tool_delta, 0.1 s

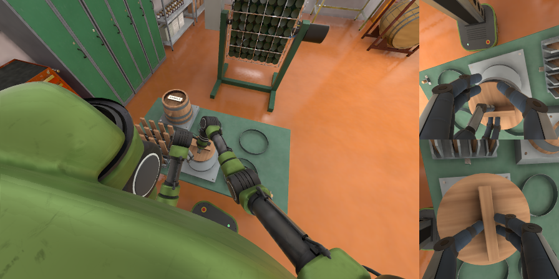R -53 798 418, -13 96 24, 34 -19 92, 16, tips 0 -17 145, 12 16 146, -12 16 146. L -130 739 316, 17 98 -14, -74 22 64, 26, tips 0 22 146, 12 -21 146, -12 -21 146. Base. Camera 1003, 0 86 51, 100 0 0

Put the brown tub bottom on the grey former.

R502498510500501500485t500512495i500489496m500489496 L500499500500500500501t500500500i500500500m500500500 B500500500
